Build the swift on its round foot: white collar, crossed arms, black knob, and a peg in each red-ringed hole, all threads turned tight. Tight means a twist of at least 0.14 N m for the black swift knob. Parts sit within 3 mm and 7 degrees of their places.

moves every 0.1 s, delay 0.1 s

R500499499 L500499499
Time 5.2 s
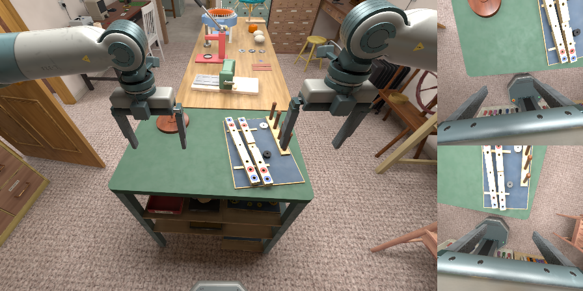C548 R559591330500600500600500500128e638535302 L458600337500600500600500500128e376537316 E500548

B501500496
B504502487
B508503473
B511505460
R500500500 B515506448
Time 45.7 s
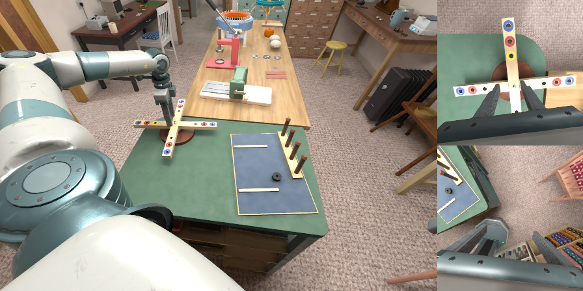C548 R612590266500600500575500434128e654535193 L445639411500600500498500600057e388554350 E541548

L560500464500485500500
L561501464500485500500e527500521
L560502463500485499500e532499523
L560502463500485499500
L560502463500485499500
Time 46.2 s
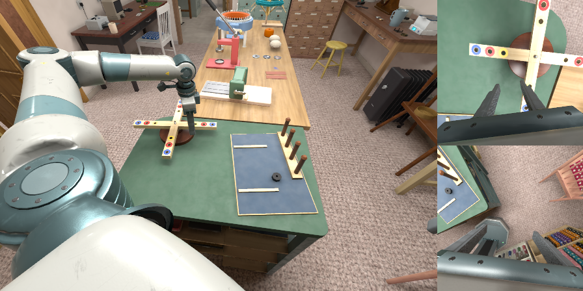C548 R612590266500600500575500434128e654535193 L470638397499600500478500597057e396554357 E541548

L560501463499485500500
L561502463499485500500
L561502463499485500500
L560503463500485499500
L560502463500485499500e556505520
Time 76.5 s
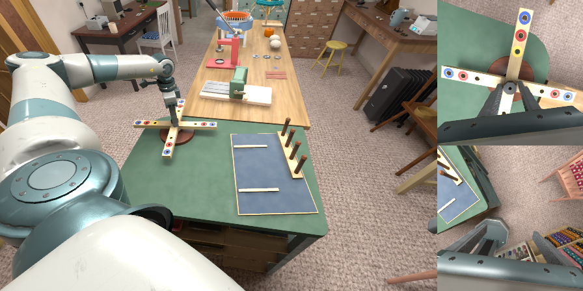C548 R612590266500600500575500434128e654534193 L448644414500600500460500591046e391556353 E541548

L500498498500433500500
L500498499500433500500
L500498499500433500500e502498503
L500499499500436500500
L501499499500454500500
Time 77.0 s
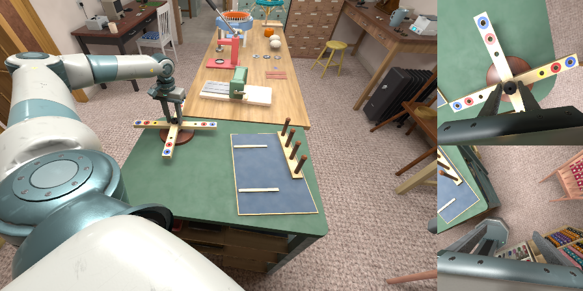C548 R612590266500600500575500434128e654534193 L448644414500600500402500518046e391556353 E541548

hold
hold
L500498498500498500460
L500498498500500500460
L500498498500500500460
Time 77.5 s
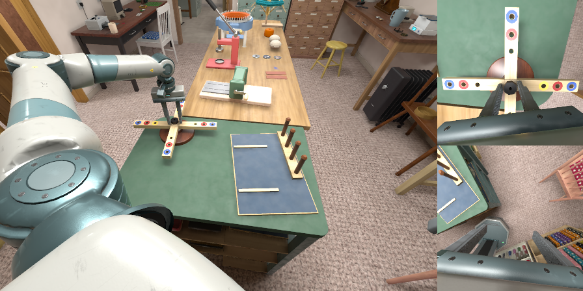C548 R612590266500600500575500434128e654534193 L448644414500600499401500486033e391555354 E541548

hold
L500498498500504500500
L500498498501523500500
L500498498501545500500
L500499499500562500500
L500499499500569500500
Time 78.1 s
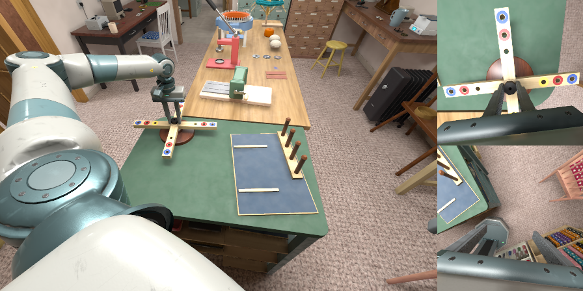C548 R612590266500600500575500434128e654534193 L448644413500600500400500508033e391556353 E541548

L500499499500570500500
L500499499501570500500
L500499499500570500500
L500499499500571500500e501498502
L500499499500571500500
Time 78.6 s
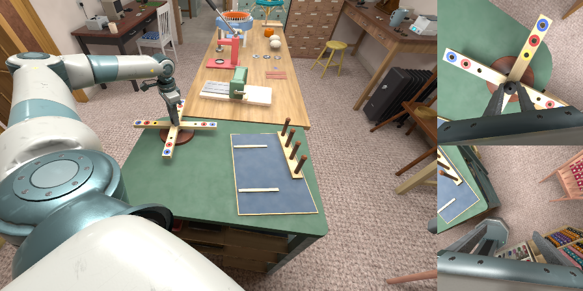C548 R612590266500600500575500434128e654534193 L448644414500600500453500588033e391556354 E541548

L500499499500571499500
L500499499500570500500
L500500499500570500500
L500500499500570500500
L500500499500571500500
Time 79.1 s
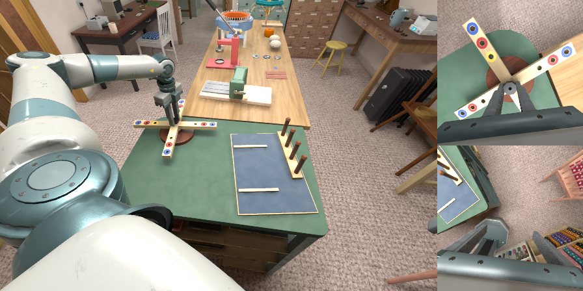C548 R612590266500600500575500434128e654534193 L448644414499600500552500586033e391556354 E541548

L500500499500571500500
L500500499500567500500
L500500499500548500500
hold
hold
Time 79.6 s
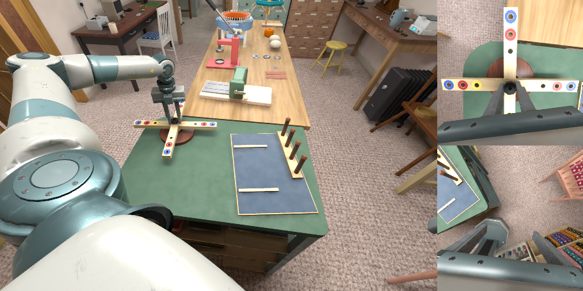C548 R612590266500600500575500434128e654534193 L448644414500600500600500507033e391556354 E541548

L500500498500504500500
hold
hold
L500500498500503500513
hold
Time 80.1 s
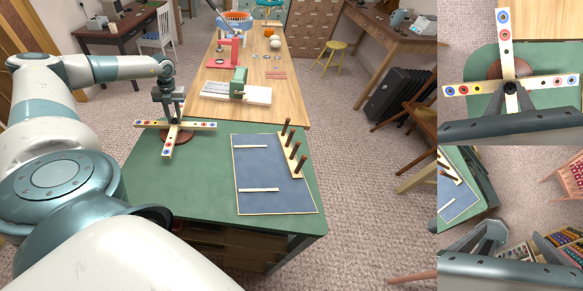C548 R612590266500600500575500434128e654534193 L448644414500600500600500501035e391556353 E541548

hold
hold
L500493499
L500485499
L506473499e502493503
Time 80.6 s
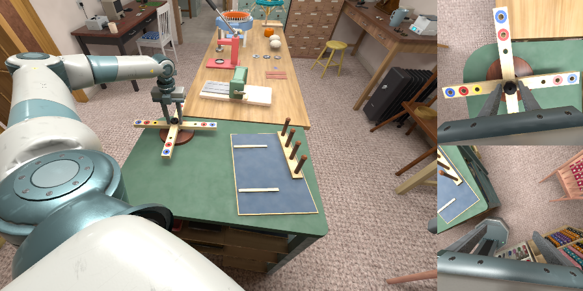C548 R612590266500600500575500434128e654534193 L448644414500600500600500498046e391556353 E541548

L516460497
L533459496500499500500
L551469494
L564482494500498500500
L571489494e546499530
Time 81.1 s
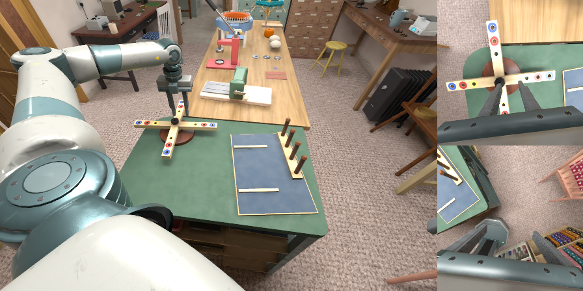C548 R612591266500600500575500434128e654535193 L460631413500600500600500499046e394554356 E541548

L572491494500498500500e551497530
L572491493
L571491492500498500500
L571491492
L572491493500498500500
